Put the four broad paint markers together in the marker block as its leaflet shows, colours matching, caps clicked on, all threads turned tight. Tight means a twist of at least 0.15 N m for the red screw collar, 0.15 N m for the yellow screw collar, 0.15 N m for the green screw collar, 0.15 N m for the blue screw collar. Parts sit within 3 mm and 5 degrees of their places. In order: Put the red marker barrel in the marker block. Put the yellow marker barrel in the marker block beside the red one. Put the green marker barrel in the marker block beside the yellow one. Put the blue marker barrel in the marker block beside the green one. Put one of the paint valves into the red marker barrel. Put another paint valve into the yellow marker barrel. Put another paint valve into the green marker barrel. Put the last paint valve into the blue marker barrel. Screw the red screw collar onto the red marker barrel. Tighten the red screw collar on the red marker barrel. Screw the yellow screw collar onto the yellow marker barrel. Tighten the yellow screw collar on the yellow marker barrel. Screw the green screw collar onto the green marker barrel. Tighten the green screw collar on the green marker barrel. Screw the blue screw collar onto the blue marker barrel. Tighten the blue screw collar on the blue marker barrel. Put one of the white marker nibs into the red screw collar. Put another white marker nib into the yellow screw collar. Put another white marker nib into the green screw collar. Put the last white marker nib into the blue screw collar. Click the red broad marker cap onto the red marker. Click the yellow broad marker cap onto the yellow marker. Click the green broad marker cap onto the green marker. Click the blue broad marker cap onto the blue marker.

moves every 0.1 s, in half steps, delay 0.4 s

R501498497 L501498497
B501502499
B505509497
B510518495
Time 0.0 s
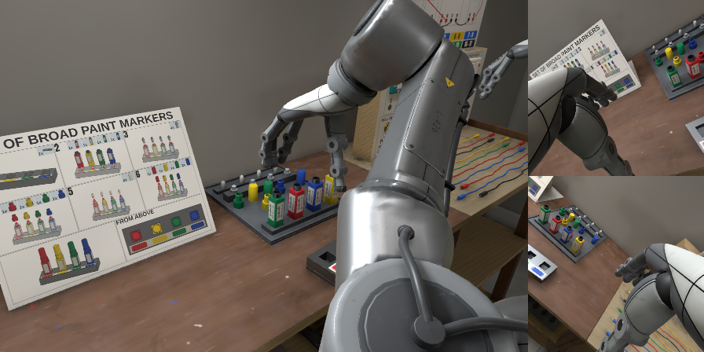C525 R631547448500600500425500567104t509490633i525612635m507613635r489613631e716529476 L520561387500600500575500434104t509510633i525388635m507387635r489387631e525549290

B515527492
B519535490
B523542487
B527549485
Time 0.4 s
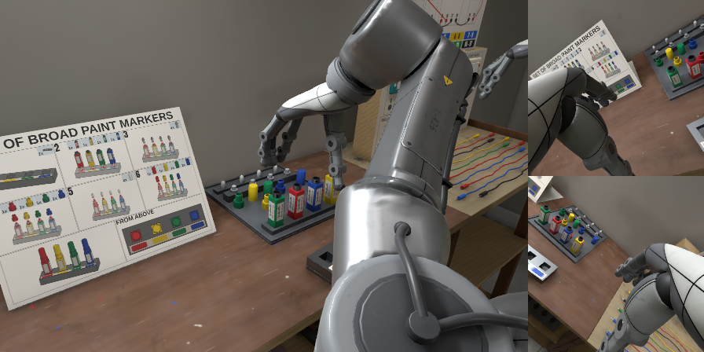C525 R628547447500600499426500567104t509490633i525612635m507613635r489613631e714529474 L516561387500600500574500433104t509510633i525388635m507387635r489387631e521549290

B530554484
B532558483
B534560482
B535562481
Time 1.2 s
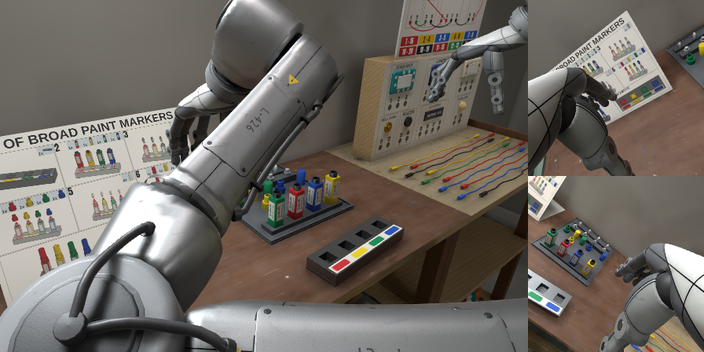C525 R594547436500600500432500573104t509490633i525612635m507613635r489613631e681529456 L478561386500600500568500427104t509510633i525388635m507387635r489387631e473549289

B527549485
B523542487
B519535490
B515527492
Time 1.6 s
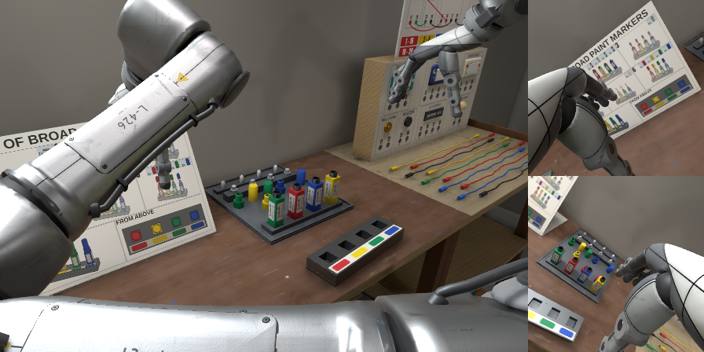C525 R570546431500600500436500577104t509490633i525612635m507613635r489613631e662529447 L452561387500600500564500423104t509510633i525388635m507387635r489387631e445549290

B510518495
hold
hold
hold
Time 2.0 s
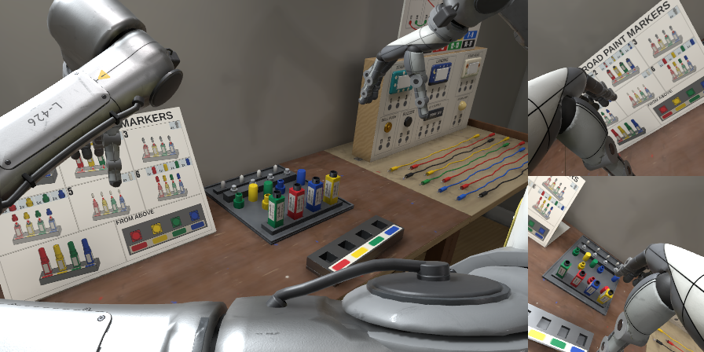C525 R559546428500600500439500579104t509490633i525612635m507613635r489613631e649529442 L439561388501600500562500421104t509510633i525388635m507387635r489387631e428549292

hold
hold
hold
hold
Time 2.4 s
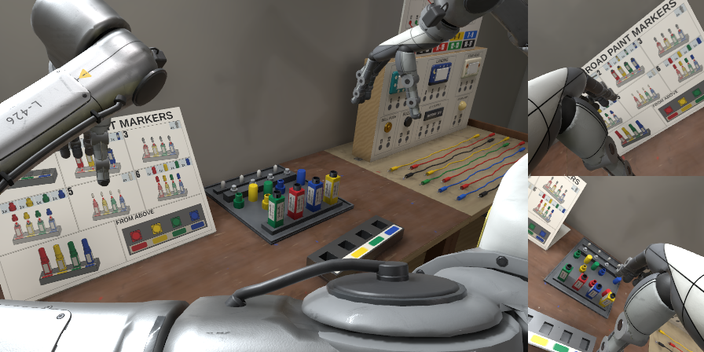C525 R559546428500600500439500579104t509490633i525612635m507613635r489613631e648529441 L439561388500600500562500421104t509510633i525388635m507387635r489387631e426548292

hold
hold
hold
hold
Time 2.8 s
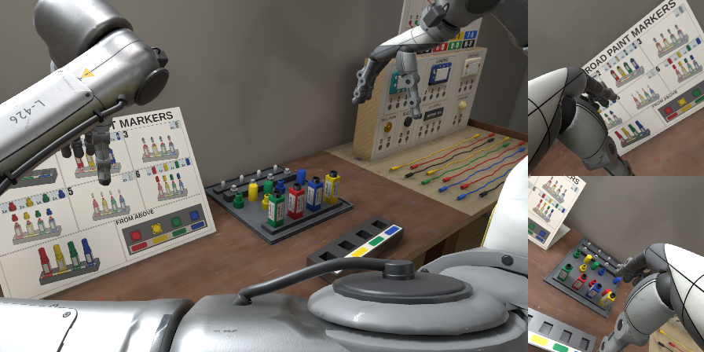C525 R558547428500600500439500579104t509490633i525612635m507613635r489613631e647529441 L438561388500600500562500421104t509510633i525388635m507387635r489387631e426549292

hold
Rr500495501
Rr499471498
Ri501500500r499437474
Rr501438447
Rr505464447
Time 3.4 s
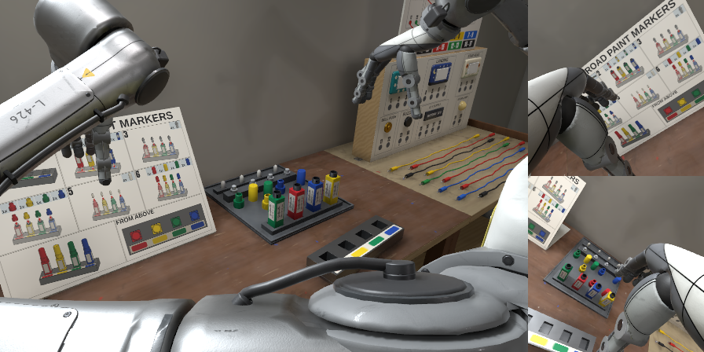C525 R558547428500600500439500579104t509490633i525612635m507613635r489610632e648529441 L439561388500600500562500421104t509510633i525388635m507387635r489387631e426549292

Rr503492467
Rr499499488
Rr500499494
R496500501t501505501i500497501m500497500
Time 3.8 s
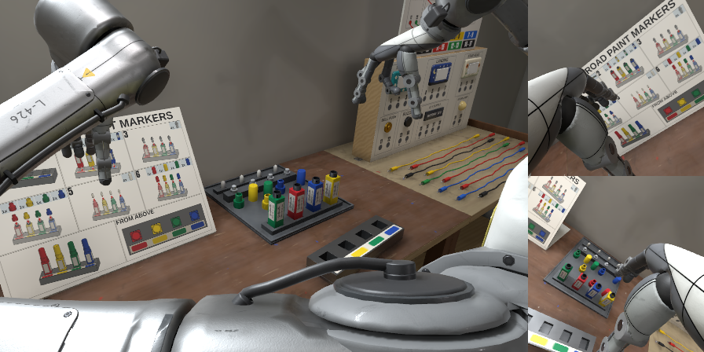C525 R558546428500600500439500579104t509490633i526612635m507613635r490544580e648529441 L439561388500600500562500421104t509510633i525388635m507387635r489387631e426549292

R485504511t501508501i500493501m500494500r500500498e492496502
R467514523t502510500i500490500m500491500e485494505
R453532536t502510500i500490500m500489500e472510511
R442550543t502510500i500491499m500489500
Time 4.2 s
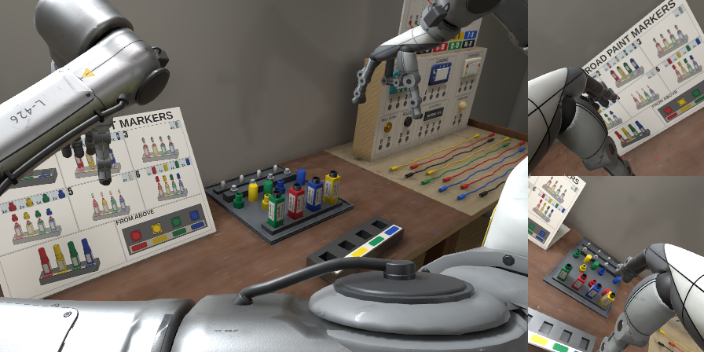C525 R558547429500600500439500579104t509491633i526612635m507612635r489543572e647529441 L439561388500600500562500421104t509510633i525388635m507387635r489387631e426549292

R437564547t502510500i500491500m500489500
R437570547t502511500i500490500m500489500
R439572547t502511500i500490500m500489500
R441574544t502510500i500489500m500489500
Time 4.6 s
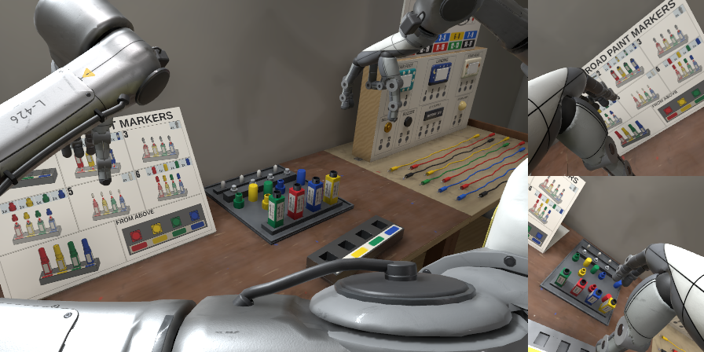C525 R547555437501600499439501579076t511505634i526597636m506598635r489543571e642531443 L438561388500600500562500421104t509510633i525388635m507387635r489387631e426549292

R442578543t501509500i500489500m500489500
R448582540t500504500i500497500m500497500
R453586536t500497500i500499500m500499500
R459584530t500499500i500498500m500498500
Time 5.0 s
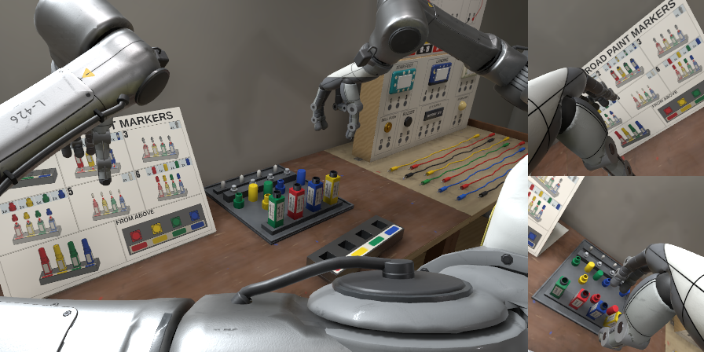C525 R536568446501600499439501579053t513517634i526586636m506586635r489543571e633540446 L439561388500600500562500421104t509510633i525388635m507387635r489387631e426549292

R471578522i500499500m500499500
R483566512t501513498i499494499m500494498r500500499
R493550504t500501500i500499500m500499500r500500501
R500534500t500501500i500499500
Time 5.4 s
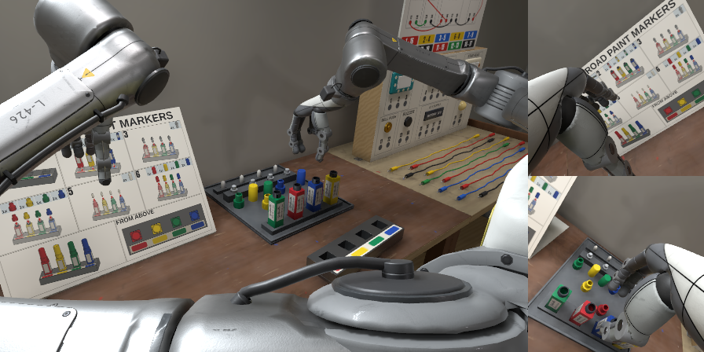C525 R525587454501600499439501579046t513519634i526581636m506580635r489543571e627550447 L438561388500600500562500421104t509510633i525388635m507387635r489387631e426549292

R501516497r500500501
hold
hold
hold
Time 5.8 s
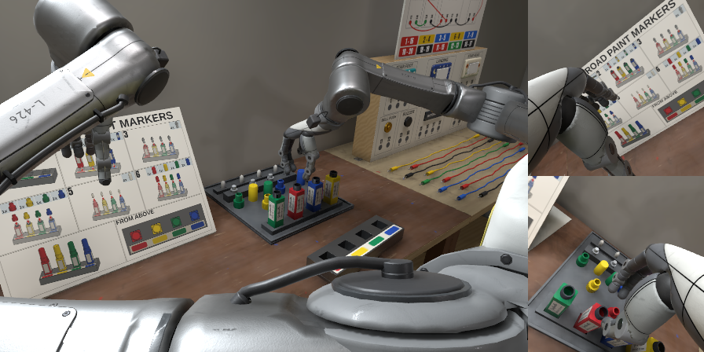C525 R523597456500600499439501579039t514523634i525578635m506578635r489543572e626555447 L439561388500600500562500421104t509510633i525388635m507387635r489387631e426548292

hold
hold
R503496497
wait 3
R500516500t500502500i500497500m500497500e499518498
R500532500503498501500i500499500m500499500e501528496
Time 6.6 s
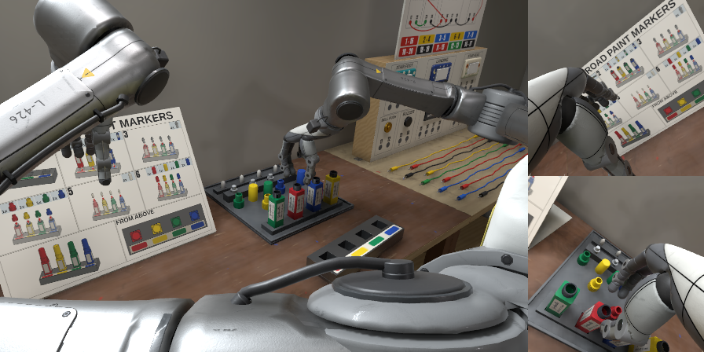C525 R523597456500600500439500579040t514522634i525578635m506579635r489543572e626556446 L438561388500600500562500421104t509510633i525388635m507387635r489387631e426549292

R502542499t501509499i500496499m500496499r500500498
R502538499t500502500i500498500m500498500r500500499
R501530497500500500500t500503500i500496500m500495500
R501520497t500501501i500497501r500500501
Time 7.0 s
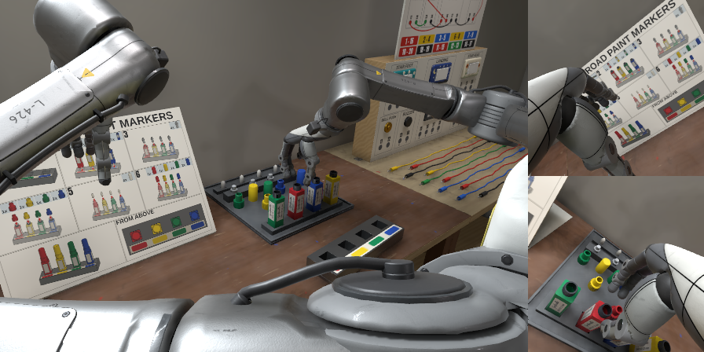C525 R523601456500600500438499578037t514524634i525577635m506577635r489543572e626558446 L438561388500600500562500421104t509510633i525388635m507387635r489387631e426549292

R501510497i500496500m500495500
Rt500503500i500495500m500496500
Rt500501500i500498500m501500500
R502498499t501509498i500496499m500497499r500500499
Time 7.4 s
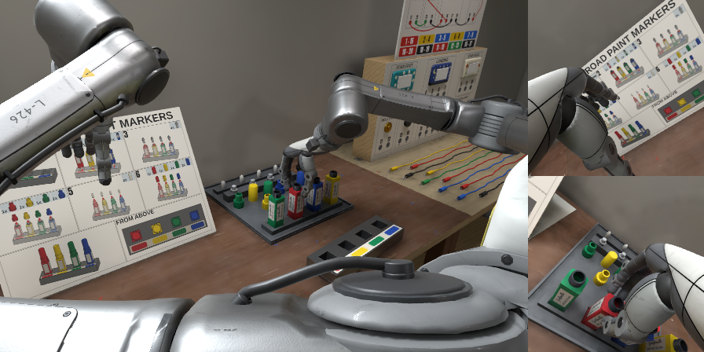C525 R523607456500600500438500578029t515528634i525573635m506573635r489543571e627562445 L439561388500600500562500421104t509510633i525388635m507387635r489387631e426549292

Rt501516496i499493498m500494498r500500497
Rt502519494i499491497m499492496
Rt501517495m500492497r500500497
Rt501517495i499490497m500491496r500500497
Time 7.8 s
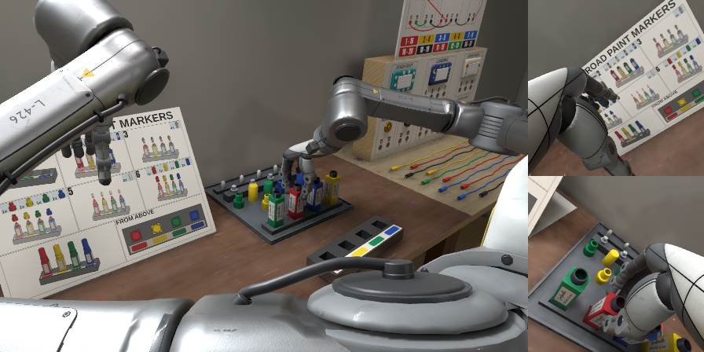C525 R523608456500600500438500578026t515529634i526571636m507571635r489543571e627562445 L439561388500600500562500421104t509510633i525388635m507387635r489387631e426549292

R501494497t501517495m500491497r500500497
R501478497t501517495r500500497
R502460493t501517495r500501497
R509452468500498500500t501516495r500501497
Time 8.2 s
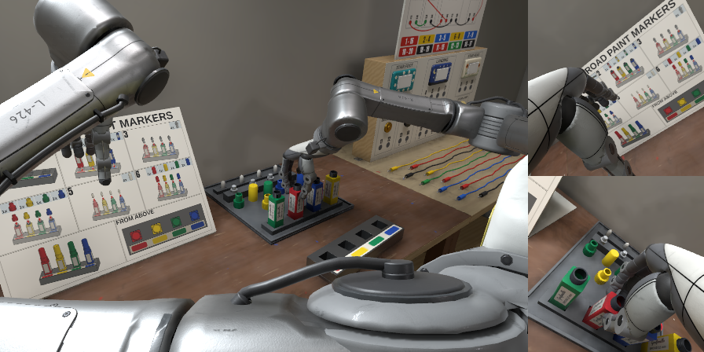C525 R523608456500600500438500578023t515531634i526570635m507570635r489543567e627562445 L438561388500600500562500421104t509510633i525388635m507387635r489387631e426549292

R519452440t501516496i498491498r500501497
R526458416500496500500t501516496m499492498
R529468407500494500500t501516496r500501498
R530476402499494498500t501515496i499492498m499493498
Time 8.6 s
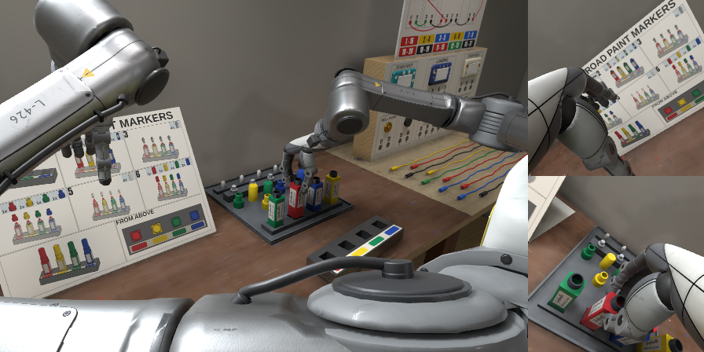C525 R524600452499600501437499578023t515531634i526570635m507570635r489544563e627559446 L438561388500600500562500421104t509510633i525388635m507387635r489387631e426549292

R531480400499494498500t501514497i499493498r500502499e488502502
R529486400t501512497m500494498
R530492402497496499500t501511497i499494498m500495498
R525496414499496498500t501511497
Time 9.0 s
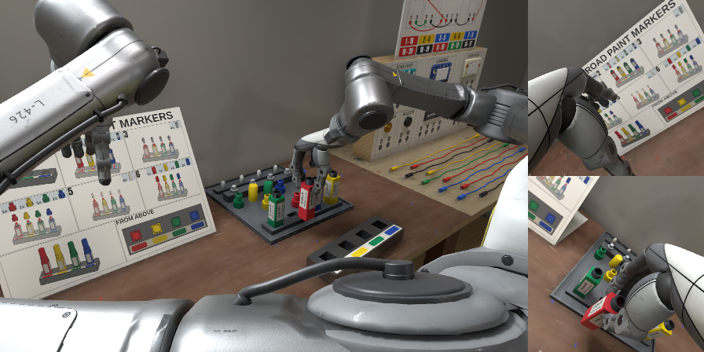C525 R530595436499600501435498576023t515530634i525570636m506570635r489545561e628555446 L439561388500600500562500421104t509510633i525388635m507387635r489387631e426549292

R522504430499496498500t501510498i500495499m500496498
R515514453t501510498
R507520477t501512497m500495498
R503516491t501511497i499494498
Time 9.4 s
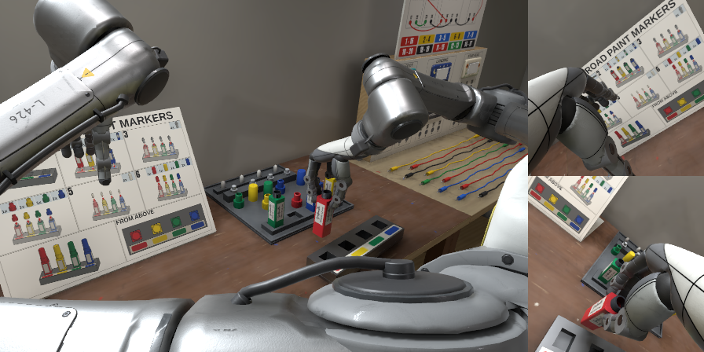C525 R535593417499600501433498574024t515530634i525570635m506570635r489547560e624555447 L438561388500600500562500421104t509510633i525388635m507387635r489387631e426548292

Rt501511497
Rt501510497i499495498m500495498
Rt501511497
Rt501513497i499494498m500494498
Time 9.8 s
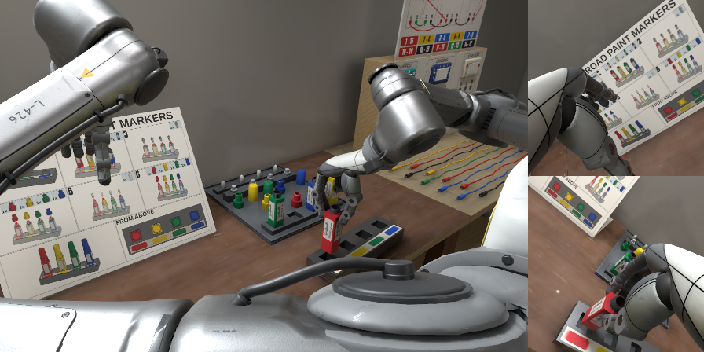C525 R537596411500600501432499573024t515530634i526570636m507570635r489547561e621558447 L438561388500600500562500421104t509510633i525388635m507387635r489387631e426549292

R498504501499500498500t501515496i499493498m499493497
R497510503t501516496i499492498
R499514503499502498500t501516496
R502514499t501516496
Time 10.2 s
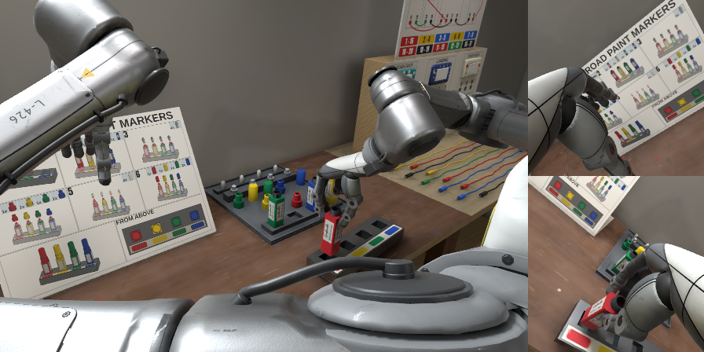C525 R537596410500600501432499573024t515530634i526570635m507570635r489547560e621558447 L438561388500600500562500421104t509510633i525388635m507387635r489387631e426548292

R501510497500500500500t501516496
R501504497t501515496
Rt501514496m500493498
Rt501514496
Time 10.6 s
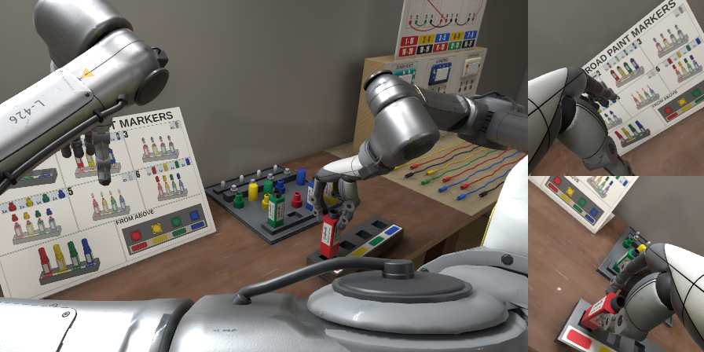C525 R537599411501600500433501574023t515530634i526570635m506570635r489547561e621560446 L438561388500600500562500421104t509510633i525388635m507387635r489387631e426549292

Rt501514496i499493498
Rt501514496
R502500499t501513497m500494498
R502502499t501513497
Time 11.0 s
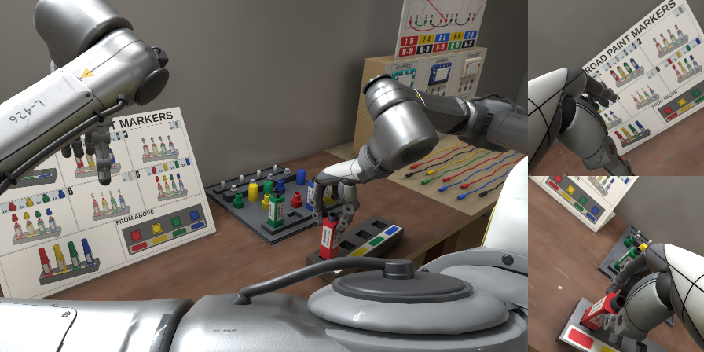C525 R537600411501600500433501574023t515530634i526570635m506570635r489547561e621560446 L438561388500600500562500421104t509510633i525388635m507387635r489387631e426548292

R502506499t501513497
R501510497t501513497
R501514497t501513497
R501516497t501512497
R502518499t501512497i499494499
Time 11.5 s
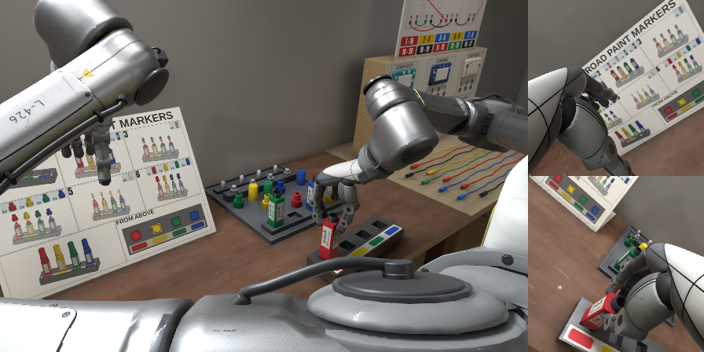C525 R537601411501600500433500574023t515530634i526570635m507570635r489547561e621560446 L438561388500600500562500421104t509510633i525388635m507387635r489387631e426548292

R502518499t501512497
R501516497t501512497
Rt501512497i499494498
R501502497t501511497m500495498
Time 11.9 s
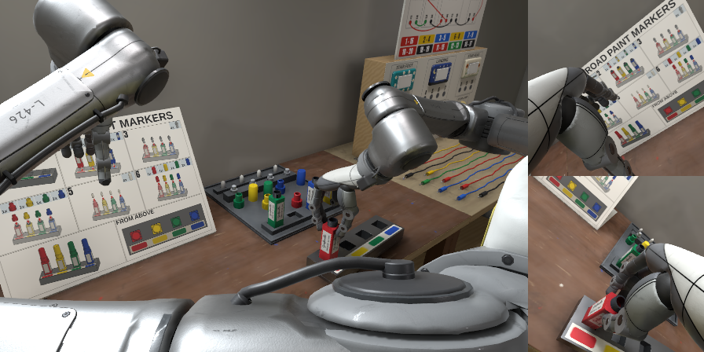C525 R537605411501600500433501574024t515530634i526570635m507570635r489547561e622563446 L438561388500600500562500421104t509510633i525388635m507387635r489387631e426548292

R502502499t501511497
Rt501511497
Rt501509498i499496499m500496499
Rt500503500i500499500m500499500
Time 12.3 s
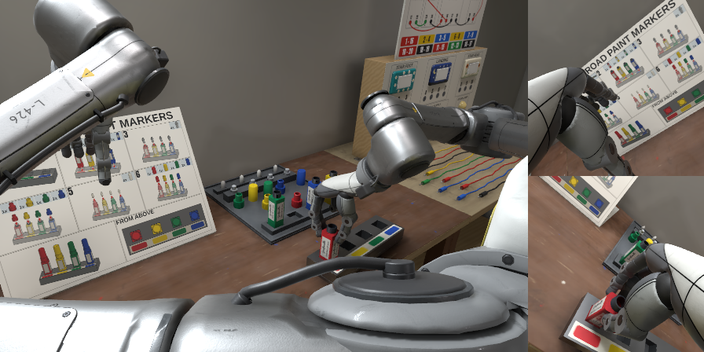C525 R537607411501600500433500574024t515530634i526569635m507570635r489547561e622564445 L438561388500600500562500421104t509510633i525388635m507387635r489387631e426548292

R502498499t500499500i500501500m500501500
R502498499500498500500
Ri500501500m500501500
R501500497500496500500t500499500i500501500m500501500
R501500497500496500500t500497500i500503500m500503500
R502498499500496500500t499496500i500504500m500504500
R502494499500496500500t500497500i500504500r500499502
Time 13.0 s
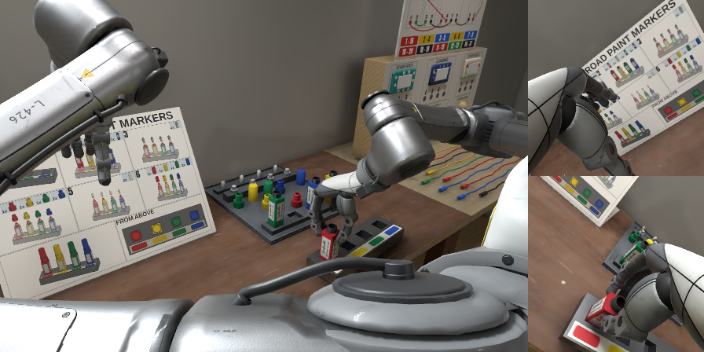C525 R537607411501600500432501573027t515528634i526571635m507571635r489547561e623564445 L438561388500600500562500421104t509510633i525388635m507387635r489387631e426549292

R502478499t500499500m500502500r500498505
R503460501i500502500m500502500r500497507
R505442517500502500500t500498500i500503500m500503500r500498507e508468506
R508434537r500499505
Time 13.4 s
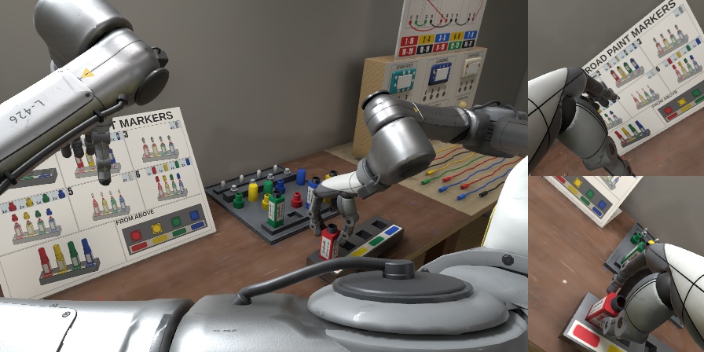C525 R537606411501600500430501571034t514525634i526575635m507575635r489546561e624563445 L438561388500600500562500421104t509510633i525388635m507387635r489387631e426549292

R512442563500504500500r500500504
R517456585501506502500
R520470596499506503500
R519478601
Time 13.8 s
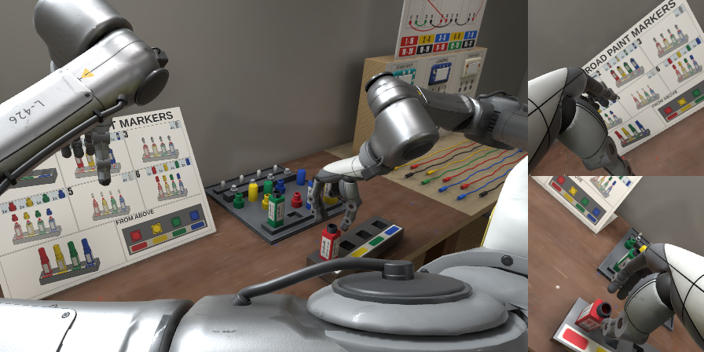C525 R538594417501600500430501571039t514523634i526578635m507578635r489543569e626556446 L438561388500600500562500421104t509510633i525388635m507387635r489387631e426549292

R520486603500506500500
R519492601
R519498601501506502500
R519504599503506501500
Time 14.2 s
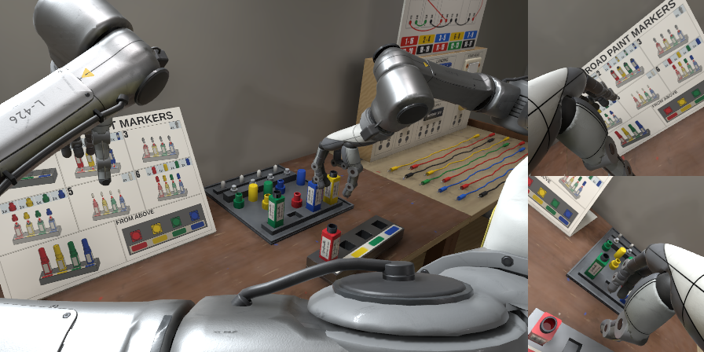C525 R541589437501600499432501574039t514523634i526578635m507578635r489544571e640549444 L439561388500600500562500421104t509510633i525388635m507387635r489387631e426549292

R519508599503506501500
R517514593503506501500
R515522579
R511528560501504502500
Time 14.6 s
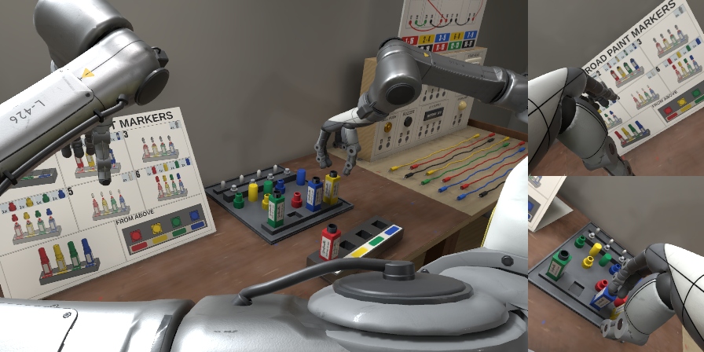C525 R545589458501600499436501577039t514523634i526578635m507578635r489544571e648547442 L439561388500600500562500421104t509510633i525388635m507387635r489387631e426549292

R506532534
R504532511
R502520499
hold
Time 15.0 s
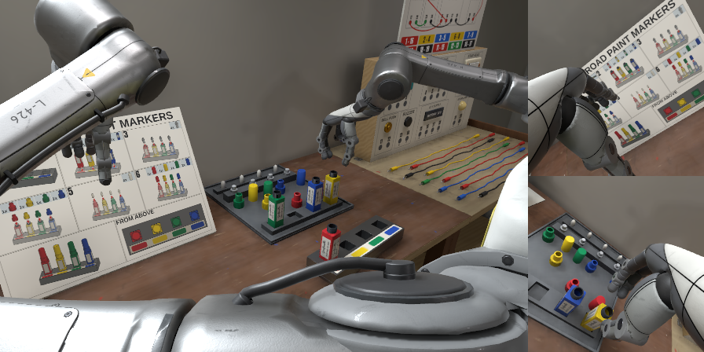C525 R548594474500600499438501579039t514523634i526578635m507578635r489544571e650549441 L439561388500600500562500421104t509510633i525388635m507387635r489387631e426549292

hold
hold
R499498498
hold
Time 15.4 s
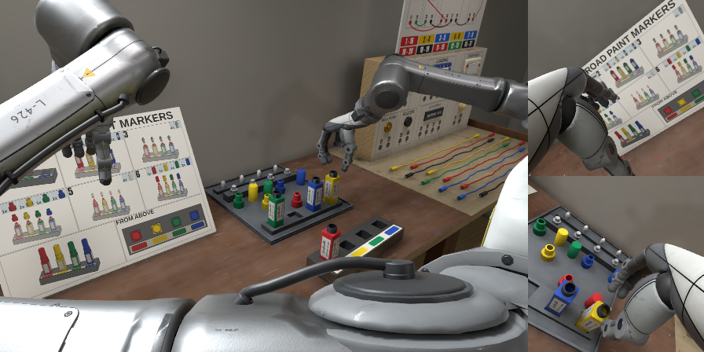C525 R548597475500600499438500579039t514523634i526578635m507578635r489544571e650551441 L439561388500600500562500421104t509510633i525388635m507387635r489387631e426549292

R497498497
hold
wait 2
R504512499502500499500t500501500
R504528499t500506499i500497499m500498499r500500499
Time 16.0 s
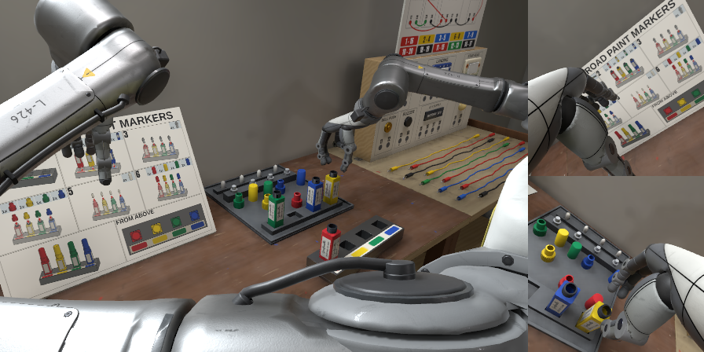C525 R547597475500600499438500579039t514523634i526578635m507578635r489544571e650551441 L439561388500600500562500421104t509510633i525388635m507387635r489387631e426549292

R502540499t500502500i500499500m500499500r500499500
R499538498t500502500r500499500
R501528497t500506499i499497500m500497500r500500499
R501518497t500501500i500498500m500498500r500501500
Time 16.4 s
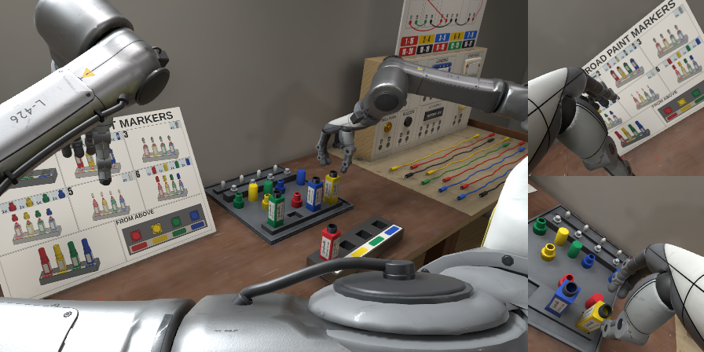C525 R548600475500600500438500579038t514524634i526578635m507578635r489544571e650552441 L439561388500600500562500421104t509510633i525388635m507387635r489387631e426549292

R501508497t500503500i500495500m500495500
Rt500501501i500496500m500496500r500500501
Ri500496500m500496500
Rt500503500i500496500m500496500
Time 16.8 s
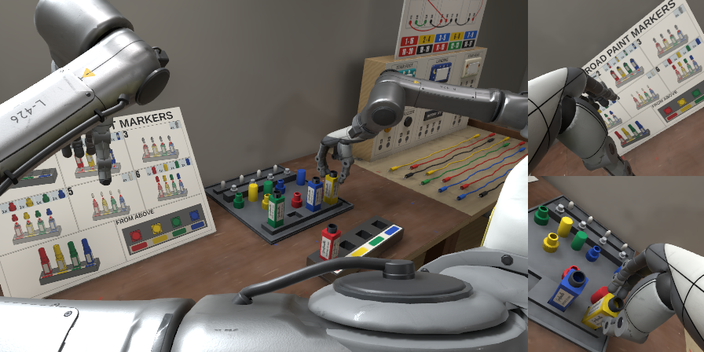C525 R548607475500600500438500579030t515529633i525575635m507575635r489543570e650555440 L439561388500600500562500421104t509510633i525388635m507387635r489387631e426549292

Rt500504499i500498500m500498500
Rt501512497i499495499m499496498r500500497
Rt502519494i499492497m499493496
Rt501518495r500500497
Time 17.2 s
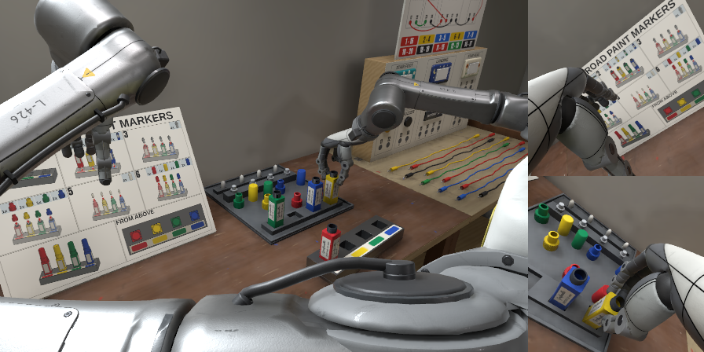C525 R548607475500600500438500579026t515529634i526571635m507571635r489543571e650555440 L439561388500600500562500421104t509510633i525388635m507387635r489387631e426549292

R501496497t501518495i499491497m500491497r500500497
R501478497t501518495i499490498r500500497e496502501
R504460492t501518495r500500497
R524452471t501518494r500500497
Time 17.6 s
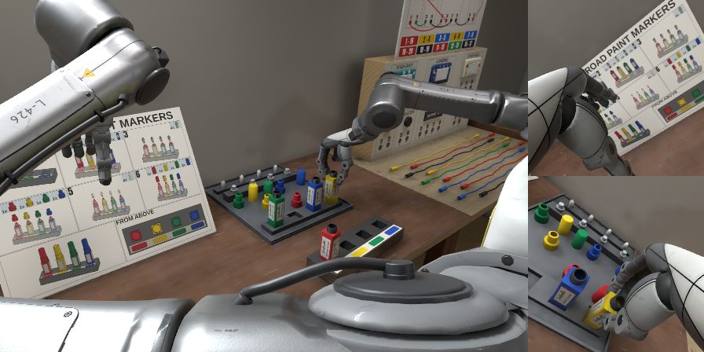C525 R548608475500600500438500579023t515532634i526571635m507571634r489543568e650555440 L439561388500600500562500421104t509510633i525388635m507387635r489387631e426549292

R544454446500498500500t501518495r500501497
R554460424500496500500t501516495i498492497m499492497r500501497
R549468411500494500500t501515496m499492498
R538474402t501514496i499493498m500493498r500501498
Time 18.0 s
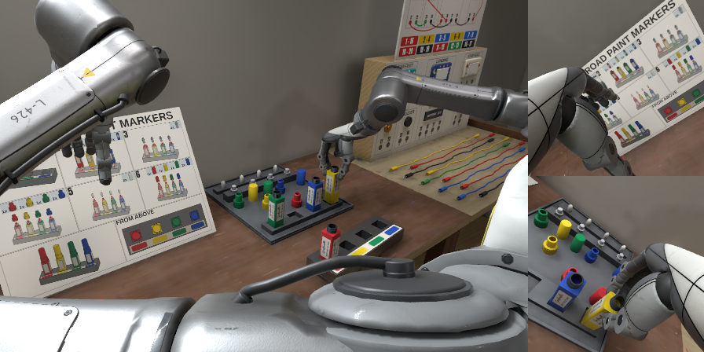C525 R551600472500600500438500579023t515531634i526570636m507571635r489544564e652552440 L438561389500600500562500421104t509510633i525388635m507387635r489387631e426549292

R524478396497496499500t501514496m500493498
R503484392497496499500t500515496i499492498r500501499
R489486392499496498500t500514496r500502499
R472490398499496498500t500514496
